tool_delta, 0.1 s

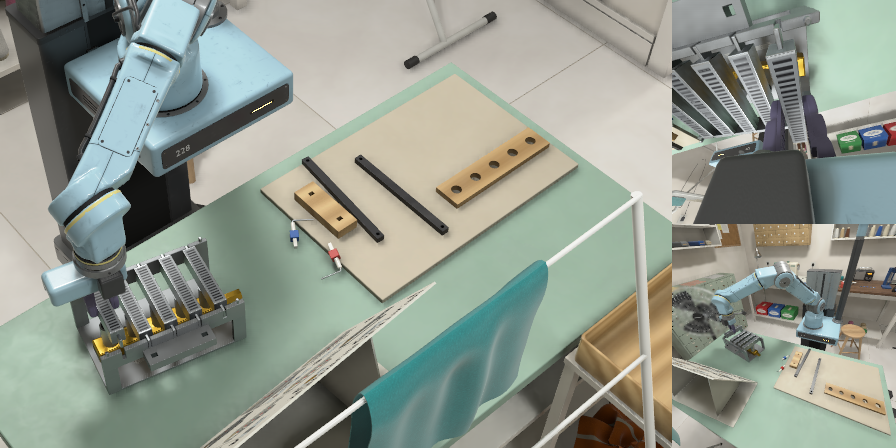R -277 1246 938, 0 100 0, -87 0 -49, 19. Camera 1369, 2 75 66, 100 -3 0

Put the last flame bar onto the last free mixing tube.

R500499502500500500481
